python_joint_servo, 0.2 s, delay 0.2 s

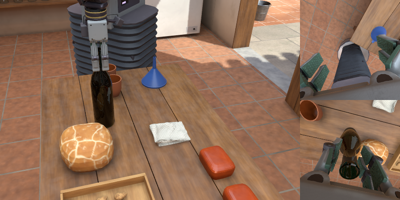R joints 127 -7 104 100 -126 -77 -125, 398 -637 251, -1 -1 -100, 66 -75 0, 46. L joints 123 8 -93 77 -59 98 -109, 500 -89 378, 0 0 -100, 0 -100 0, 112. Torso joints 254. Camera 962 -1334 703, -39 73 -56, 88 48 1
right.servo_j([2.214, -0.125, 1.810, 1.741, -2.193, -1.343, -2.184])
right.gripper.move(0.046)
left.servo_j([2.141, 0.142, -1.626, 1.349, -1.026, 1.717, -1.910])
left.gripper.move(0.112)
torso.move(0.254)

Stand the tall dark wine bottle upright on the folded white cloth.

right.servo_j([2.213, -0.123, 1.811, 1.739, -2.193, -1.344, -2.184])
right.gripper.move(0.032)
